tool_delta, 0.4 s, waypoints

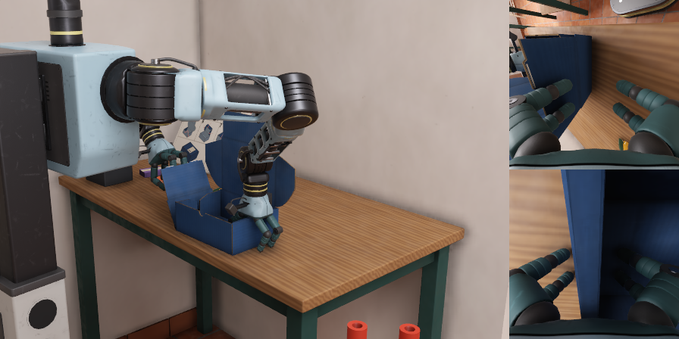R 1 605 1425, -1 100 1, -70 -1 72, 59, tips 19 -38 120, 19 37 120, -19 37 120, -19 -37 120. L -220 516 1650, 47 74 -48, -52 67 53, 54, tips 18 35 118, 19 -35 118, -19 -35 118, -19 35 118. Base. Camera 611, 0 28 96, 100 0 0

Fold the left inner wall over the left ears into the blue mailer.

R500499504501500500499t500500500i500499501m500503501r500500500 L499423538469499500499t500500500i500500500m500500500r500500499
